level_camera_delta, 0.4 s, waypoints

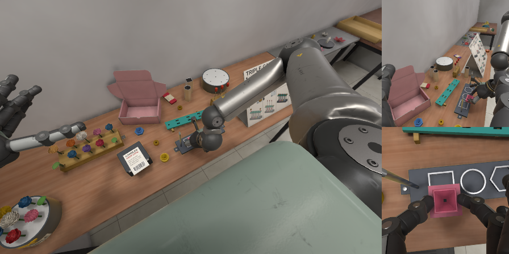R 17 651 364, -21 85 49, 88 -5 47, 28, tips 0 -23 145, 23 78 145, 0 23 147, -23 78 145. L -280 242 205, 58 8 81, 81 9 -58, 126, tips 0 76 145, 23 -101 130, 0 -74 147, -23 -101 130. Base. Head -30 56. Camera 1534, 0 83 55, 100 0 0

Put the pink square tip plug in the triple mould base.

R498517501500500501485t500512496i500500500m500477492r500500500 L500500499500500500500t500500500i500498498r500498498 B500500500
